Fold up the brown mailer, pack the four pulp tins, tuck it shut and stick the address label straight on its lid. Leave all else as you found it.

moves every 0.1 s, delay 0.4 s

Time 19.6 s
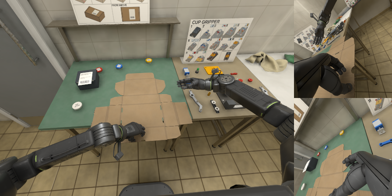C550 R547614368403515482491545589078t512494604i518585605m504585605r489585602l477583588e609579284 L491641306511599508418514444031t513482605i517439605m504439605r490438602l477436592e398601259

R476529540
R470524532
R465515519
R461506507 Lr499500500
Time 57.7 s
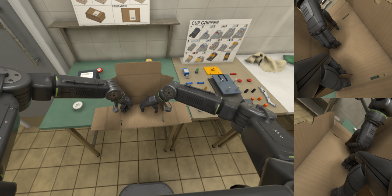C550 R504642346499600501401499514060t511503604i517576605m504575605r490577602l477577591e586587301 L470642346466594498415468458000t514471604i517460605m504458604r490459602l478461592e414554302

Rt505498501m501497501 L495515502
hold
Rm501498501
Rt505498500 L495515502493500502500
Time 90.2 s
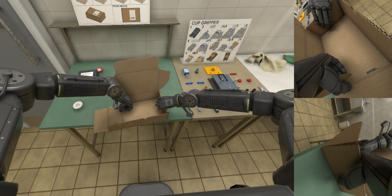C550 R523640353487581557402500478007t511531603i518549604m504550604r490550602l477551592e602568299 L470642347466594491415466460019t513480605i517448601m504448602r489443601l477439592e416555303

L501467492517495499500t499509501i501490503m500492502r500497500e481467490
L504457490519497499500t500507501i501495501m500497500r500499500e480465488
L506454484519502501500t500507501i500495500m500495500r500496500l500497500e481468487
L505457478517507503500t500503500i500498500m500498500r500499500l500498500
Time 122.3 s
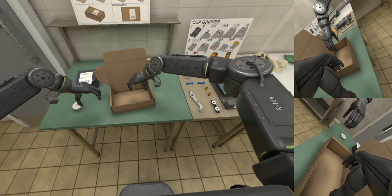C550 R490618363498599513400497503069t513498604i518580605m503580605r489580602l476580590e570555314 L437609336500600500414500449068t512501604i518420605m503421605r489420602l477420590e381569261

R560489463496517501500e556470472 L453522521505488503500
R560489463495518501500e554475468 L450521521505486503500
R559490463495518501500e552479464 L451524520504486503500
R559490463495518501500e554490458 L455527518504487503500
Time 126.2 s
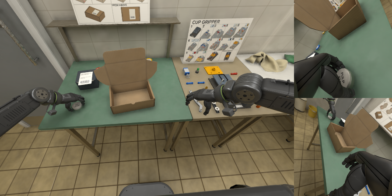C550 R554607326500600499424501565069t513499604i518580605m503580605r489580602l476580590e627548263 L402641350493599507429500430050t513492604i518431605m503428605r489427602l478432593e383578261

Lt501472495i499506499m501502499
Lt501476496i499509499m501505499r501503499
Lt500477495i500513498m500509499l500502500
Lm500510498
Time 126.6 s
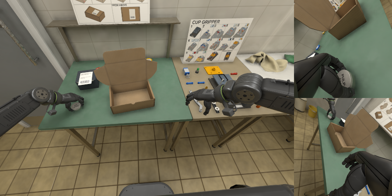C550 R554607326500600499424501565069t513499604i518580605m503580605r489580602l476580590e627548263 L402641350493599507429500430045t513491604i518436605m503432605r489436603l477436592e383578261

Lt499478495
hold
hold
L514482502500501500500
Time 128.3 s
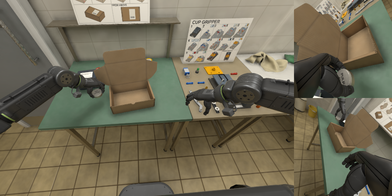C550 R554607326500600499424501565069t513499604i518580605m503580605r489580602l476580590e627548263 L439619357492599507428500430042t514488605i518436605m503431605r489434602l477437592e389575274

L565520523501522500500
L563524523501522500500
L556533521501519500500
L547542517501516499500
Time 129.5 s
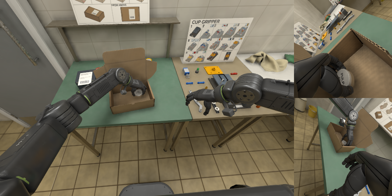C550 R554607325500600499424501565069t513499604i518580605m503580605r489580602l476580590e627548263 L488639372497600509405500468042t512488605i518436605m504431605r489434602l477437592e433585298

hold
hold
hold
L498500499
hold
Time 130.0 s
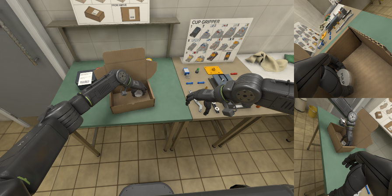C550 R554607325500600499424501565069t513499604i518580605m503580605r489580602l476580590e627548263 L488640373497599510405500468042t512488605i518436605m504431605r489434602l477437592e433585298

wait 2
Lt500488498i499506499m500504499r501502500
Lt500501500i500501500m500501500r500501500
Li500499500m500499500r500499500l500499500
Lt500501500i500498500m500498500r500498500l500498500
Lt500501500i500497500m500497500r500497500l500497500
Lt500502500i500497500m500497500r500497500l500496500
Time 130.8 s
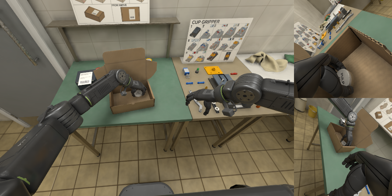C550 R554607325500600499424501565069t513499604i518580605m503580605r489580602l476580590e627548263 L488640373497599510405500468043t512488604i518435605m504431605r489433602l477437592e433585298

Lt500508500i500491500m500492500r500492500l500487499
Lt500511500i500488500m500489500r500489500l500485498
Lt500509500m500493500
Lm500498500
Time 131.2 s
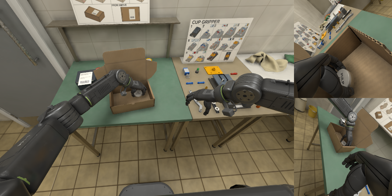C550 R554607325500600499424501565069t513499604i518580605m503580605r489580602l476580590e627548263 L488640373497599510405500468048t512491605i518433605m504428605r489431602l477435592e433585298

Lt500501500m500502500
hold
Lm500501500
hold
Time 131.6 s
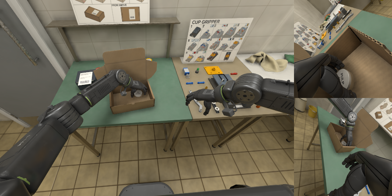C550 R554607325500600499424501565069t513499604i518580605m503580605r489580602l476580590e627548263 L488640373497599510405500468068t512501605i518421605m503419605r489421602l477421590e433585298

hold
L489482489e478494498
L479467480499500500500e459489493
L466458468
L459460459497501499500
L455464454497499499500
L454466452496496499500
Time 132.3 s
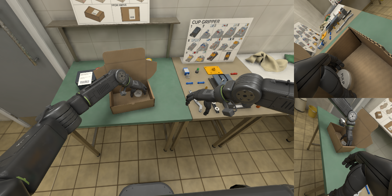C550 R554607325500600499424501565069t513499604i518580605m503580605r489580602l476580590e627548263 L487638372497599510405500468068t512501605i518421605m503420605r489420602l477421590e432585298

L454467451497492499500
L454467450496488499500
L455467450497485498500
L455466450496482498500
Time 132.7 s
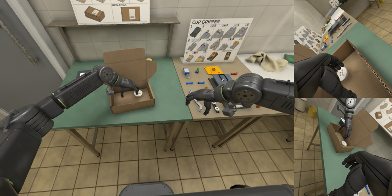C550 R554607325500600499424501565069t513499604i518580605m503580605r489580602l476580590e627548263 L475625360498600509405501468068t512501605i518421605m503420605r489420602l477421590e413581292

L456466451496481499500
L456466452496481499500
L456466452497481499500
L455466452497481499500
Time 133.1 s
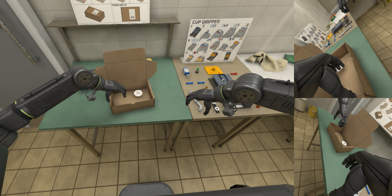C550 R554607326500600499424501565069t513499604i518580605m503580605r489580602l476580590e627548263 L460614343498600506411501453068t512501605i518421605m504420605r489420602l477421590e391576275

L455465452497481499500
L457467454497482499500
L469476466497487499500
L482486479
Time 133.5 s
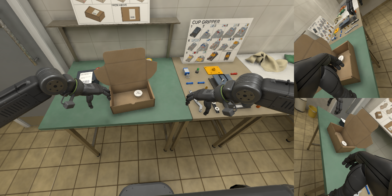C550 R554607326500600499424501565069t513499604i518580605m503580605r489580602l476580590e627548263 L448605330499600503421501438068t512501605i518421605m503420605r489420602l477421590e381570263

hold
L498498497499499500500
hold
hold
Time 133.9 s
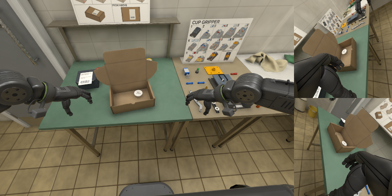C550 R554607326500600499424501565069t513499604i518580605m503580605r489580602l476580590e627548264 L436595318500600501434500425068t512501605i518421605m503420605r489420602l477421590e373558245

hold
B505505498
B513513494
B523522489
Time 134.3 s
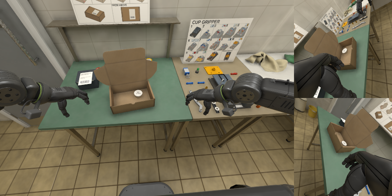C550 R554607326500600499424501565069t513499604i518580605m503580605r489580602l476580590e627548263 L435595316500600500435500424068t512501605i518421605m504420605r489420602l477421590e373556242

B532530486
B540538483
B545543480
B547545478
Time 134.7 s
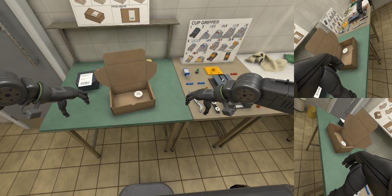C550 R554607326500600500424500565069t513499604i518580605m503580605r489580602l476580590e626548265 L434594317499600500435499424068t512501605i518421605m504420605r489420602l477421590e372556242

B548545478
B546543479
B542540481
B536535484
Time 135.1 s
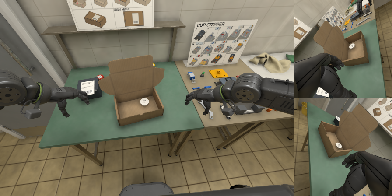C550 R554607326500600499424501565069t513499604i518580605m503580605r489580602l476580590e629548263 L435595317500600499435499424068t512501605i518421605m504420605r489420602l477421590e375556239

B529528487
B520519491
B510510495
hold
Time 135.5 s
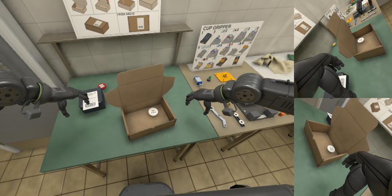C550 R555607325500600499424501565069t513499604i518580605m503580605r489580602l476580590e629548262 L435595316500600499435499424068t512501605i518421605m504420605r489420602l477421590e375556238

hold
hold
hold
L498501502
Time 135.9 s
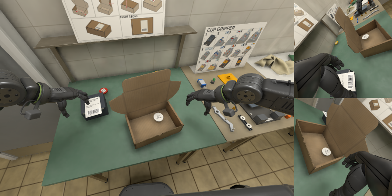C550 R555607325501600499424501565069t513499604i518580605m503580605r489580602l476580590e629548262 L436595316500600499435499424068t512501605i518421605m503420605r489420602l477421590e374556240

hold
hold
hold
hold
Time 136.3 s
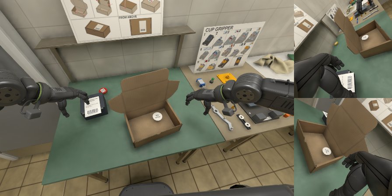C550 R554607326500600499424501565069t513499604i518580605m503580605r489580602l476580590e627548264 L435595317500600500435499424068t512501605i518421605m504420605r489420602l477421590e373556242

hold
hold
R500501499 L500501499
R500505499e500506501 L500505499e500506501
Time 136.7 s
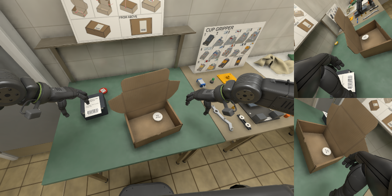C550 R554607326500600499424501565069t513499604i518580605m503580605r489580602l476580590e627548263 L435595317500600500435500424068t512501605i518421605m504420605r489420602l477421590e373556242

R500513499e500514501 L500513498e500515501
R500523499e500524501 L500523499e500525501
R500531499e500530501 L500531499e500531500
R500536499e500532502 L500536499e500532500
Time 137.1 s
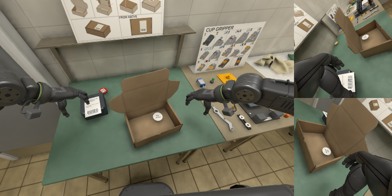C550 R554607326500600499424501565069t513499604i518580605m503580605r489580602l476580590e627548263 L435595317500600500435499424068t512501605i518421605m504420605r489420602l477421590e373556242

R500534499e500531501 L500534499e500531500
R500532499e500530501 L500532499e500530500
R500528499e500528501 L500528499e500529501
R500522499e500527499 L500521499e500528501
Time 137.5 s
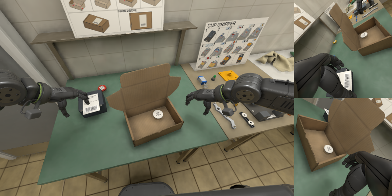C550 R554608326500600499424501565069t513499604i518580605m503580605r489580602l476580590e627547264 L435595317500600499435499424068t512501605i518421605m503420605r489420602l477421590e373555242

hold
hold
hold
hold
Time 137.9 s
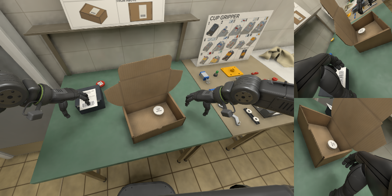C550 R554609326500600499424501565069t513499604i518580605m503580605r489580602l476580590e627547264 L435596317500600500435500424068t512501605i518421605m503420605r489420602l477421590e373555242

hold
L500501520501506501500
L500502542502512501500
L501505560502515502500
L501507567503515502500t500503500i499497500m500497500r500497500l500496498
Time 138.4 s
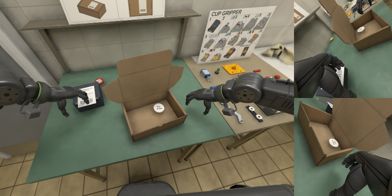C550 R554607326500600499424501565069t513499604i518580605m503580605r489580602l476580590e627548263 L435594317500600500435500424068t512501605i518421605m503420605r489420602l477421590e373556242

L501507569503511502500t500505500i499495500m500495500r500495500l500495498
L500504568504506502500
L500500568504501503500i500498500
L500497569504498503500
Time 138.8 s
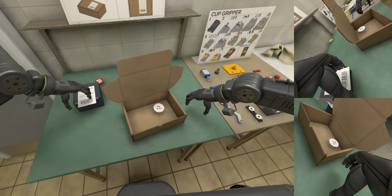C550 R554607326500600499424501565069t513499604i518580605m503580605r489580602l476580590e627548264 L435595327499600501428500430068t512501605i518421605m503420605r489420602l477421590e375561251

L500498569504496503500e537499551
L500503568504495503500
L499517560503495503500
L499530550503495503500
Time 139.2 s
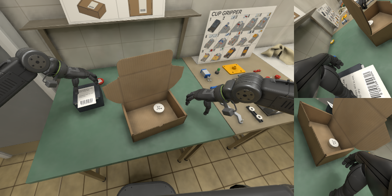C550 R554607326500600499424501565069t513499604i518580605m503580605r489580602l476580590e627548263 L434596351497600504422500437078t512506605i517416605m503416605r489415602l477416588e386568273

L500528532
L499519517
hold
hold
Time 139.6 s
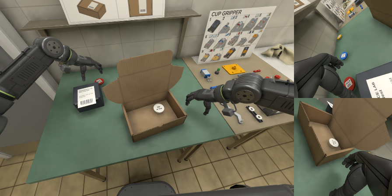C550 R554607326500600499424501565069t513499604i518580605m503580605r489580602l476580590e627548263 L434598369495600505425500434078t512506605i517416605m503416605r489415602l477416588e395568284

L500500499
L500500499501500500500
hold
hold
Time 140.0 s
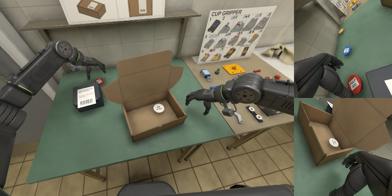C550 R554607325500600499424501565069t513499604i518580605m503580605r489580602l476580590e627548263 L434605378493600507427499432078t512506605i517416605m503416605r489415602l477416588e402570289

L498514500
L496529501
L496543501
L497545501
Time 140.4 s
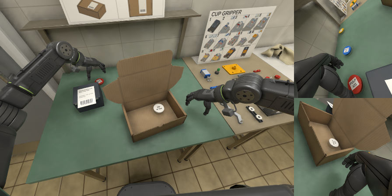C550 R554607326500600499424501565069t513499604i518580605m503580605r489580602l476580590e627548263 L434605378493599507427500432078t512506605i517416605m503416605r489415602l477416588e402570289

L498534499
L499520499
hold
Lt500498500i500503500m500502500r500503500l500501501
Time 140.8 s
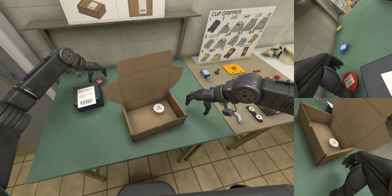C550 R554607326500600499424501565069t513499604i518580605m503580605r489580602l476580590e627548263 L433614379493599507427500432078t512506605i517416605m503416605r489415602l477416588e403573289

Lt500492500i500509500m500508500r500509500l500505503
Lt500489500i500512500m500512500r500513500l500509504
Lt500490500i500511500m500512500r500513500l500511503
Lt500490500i500511500m500512500r500512500l500510502
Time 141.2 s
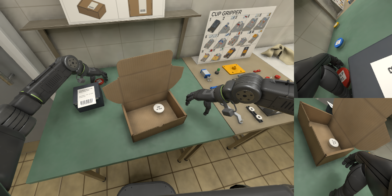C550 R554607326500600499424501565069t513499604i518580605m503580605r489580602l476580590e627548263 L433621379493599508427500432078t512506605i517416605m503416605r489415602l477416588e404576288

Lt500490500i500512500m500512500r500512500l500511500
Lt500490500i500512500m500512500r500512500l500511500
Lt500499500i500500499m500501500r500503500l500505500
Lt500488499i500501499m500501499r501501500
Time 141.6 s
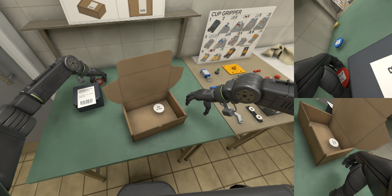C550 R554607326500600499424501565069t513499604i518580605m503580605r489580602l476580590e627548263 L433621379493599508427500432054t512495605i517429605m504428605r489429602l477426592e404576288

Lt501478497i500504499m500502498r501498500
Lt501477496i500508499m500505498r501502500
Lt500477495i500513498m500510498r500504499l500501500
Li499515497m501513497l500504500
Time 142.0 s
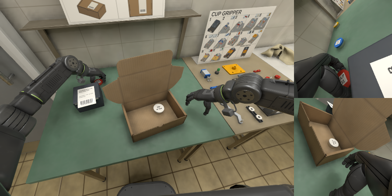C550 R554607326500600499424501565069t513499604i518580605m503580605r489580602l476580590e627548263 L433621379493599508427500432045t513493605i518436605m503434606r489438602l477437592e404576288

hold
Lt499477495i499512498m501511498
hold
hold
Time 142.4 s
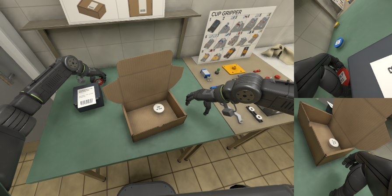C550 R554607326500600499424501565069t513499604i518580605m503580605r489580602l476580590e627548263 L433621379493599508427500432042t514488605i518436605m503432606r489436602l477436592e404576288

hold
hold
L501499499
hold
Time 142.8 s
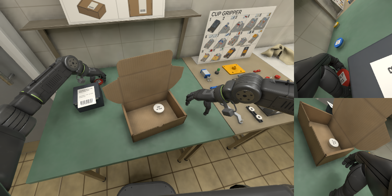C550 R554607326500600499424501565069t513499604i518580605m503580605r489580602l476580590e627548263 L433621379493599508427500432041t513489604i518437605m503433606r489437602l477440592e404576288

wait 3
L500477498
L499455497
L496438492e485474498
L493435483
L494440470500499500500
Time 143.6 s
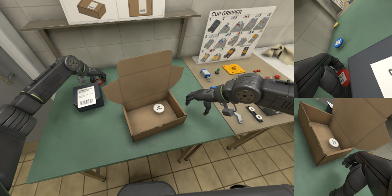C550 R554607326500600499424501565069t513499604i518580605m503580605r489580602l476580590e627548263 L433621379493599508427500432041t513489604i518437605m503433606r489437602l477440592e404576288

L497445458500498500500
L502452448
L506457442e468484467
L510462439e469477466
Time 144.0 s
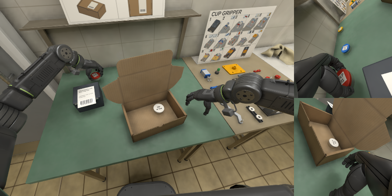C550 R554607325500600499424501565069t513499604i518580605m503580605r489580602l476580590e627548263 L432606377493599508427500432041t513489604i518437605m503433606r489437602l477440592e400570287

L512467436499503499500e471479464
L515473434498507499500t498476495r501503500e475483465
L517478432498511499500e478487465
R500499499 L519484431498515500500
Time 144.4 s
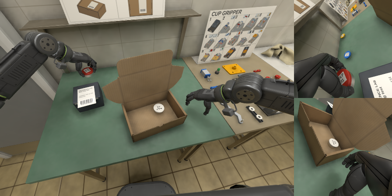C550 R554607326500600499424501565069t513499604i518580605m503580605r489580602l476580590e627548263 L432590363492599509428501431041t513489604i518437605m503433606r489437602l477440592e390565279

L520489431499519500500
L522493431499522500500
L524495431499523499500t501477495r501505499
L530499435498523499500
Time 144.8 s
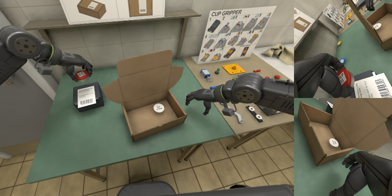C550 R554607326500600499424501565069t513499604i518580605m503580605r489580602l476580590e627548263 L438580341493599509423501436041t511489604i518437605m503433606r489436602l477440592e380558265

L536503441498521499500
L546512458498516500500
L555519476
L560525497499502500500
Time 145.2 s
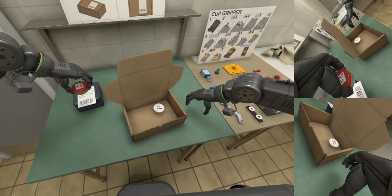C550 R554607326500600499424501565069t513499604i518580605m503580605r489580602l476580590e627548263 L445577320495599511411500455042t511489604i518437605m504433606r489436602l477440592e376556255

L561528512500497499500t502476496m500510497e533521557
L560529521500494499500
L559529525501493499500
L559529525501492499500e546516551
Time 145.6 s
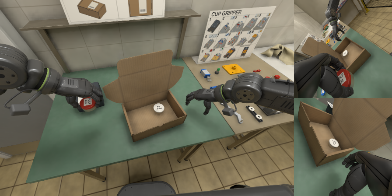C550 R554607326500600499424501565069t513499604i518580605m503580605r489580602l476580590e627548264 L457580308496599510405499469041t511489604i518437605m504433606r489436602l477440592e377558259

L558530526501491499500e546512546
L553534524501492499500e545513538
L545540521501493500500e539519528
L531550513e527527513
